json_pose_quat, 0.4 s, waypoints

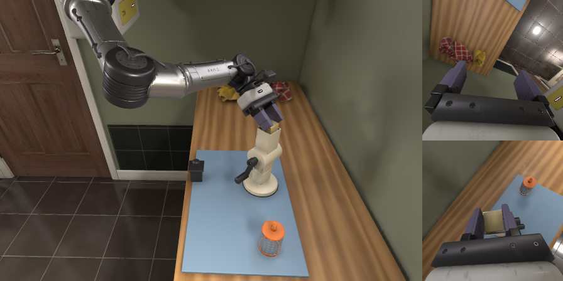R 570 -442 266, 54 -59 -60, -74 -67 0, 35. L 495 1 559, -2 -15 -99, -96 -28 7, 94. Camera 412 -1063 679, -1 79 -61, 100 2 0
{"right": {"position": [0.570, -0.442, 0.266], "rotation": [0.180, 0.819, -0.362, 0.407], "gripper": 0.035}, "left": {"position": [0.495, 0.001, 0.559], "rotation": [0.069, 0.798, -0.597, 0.037], "gripper": 0.094}}

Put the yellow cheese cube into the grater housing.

{"right": {"rotation": [0.180, 0.818, -0.364, 0.406], "gripper": 0.048}}
